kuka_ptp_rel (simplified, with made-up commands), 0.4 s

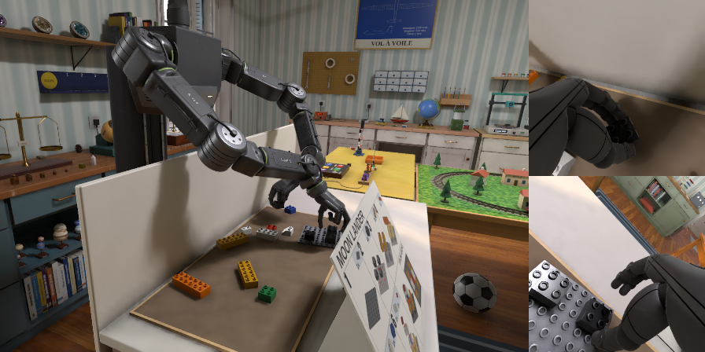R joints 46 6 -80 65 11 -61 74, 551 34 67, 0 0 -100, 100 1 0, 54, tips 12 5 104, 20 72 105, 5 72 105, -9 34 52, -18 33 47. L joints 68 35 -116 84 118 -62 -93, 341 157 74, -21 18 -96, 66 75 0, 26, tips 11 -19 104, 19 -58 106, 5 -58 105, -9 -35 47, -18 -35 43. Torso joints 843. Base. Camera 643 -920 481, -30 91 -27, 95 32 3

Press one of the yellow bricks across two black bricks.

R: PTP_REL {A1 2.02, A2 10.64, A3 -0.29, A4 18.38, A5 6.09, A6 0.39, A7 -10.88}
R: GRIP(57.1)
R: SET_ring({ring_x 0.1, ring_y -0.1, ring_z 1.0})
R: SET_little({little_x -0.3, little_y -0.5, little_z 1.6})
L: PTP_REL {A1 -2.23, A2 -2.37, A3 5.41, A4 -9.21, A5 5.20, A6 2.41, A7 5.26}
L: GRIP(11.2)
